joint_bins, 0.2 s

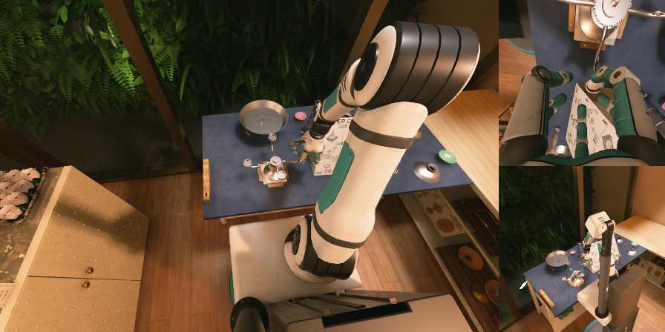R joints 21 21 125 1 35 25, 459 -147 186, 1 1 -100, 68 -73 0, 56, tips 0 -36 147, 34 -11 146, 21 29 147, -21 29 147, -34 -11 147. Torso joints 745. Base. Camera 10 176 896, 52 -7 -85, -14 -99 0

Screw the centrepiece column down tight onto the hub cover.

149 133 121 127 131 106 91 128 128 128 128 128 128 128 128 128 128 128 128 128 128 128 128 128 128 128
